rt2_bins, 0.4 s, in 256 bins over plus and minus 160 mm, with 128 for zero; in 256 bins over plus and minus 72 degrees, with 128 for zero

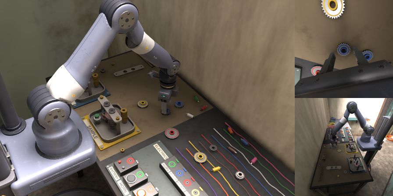R 539 10 37, 1 0 -100, 79 62 0, 53. Base. Camera -48 -752 939, 40 63 -67, 85 -53 1

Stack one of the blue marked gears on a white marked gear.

0 128 128 110 128 128 128 131 128 128 128
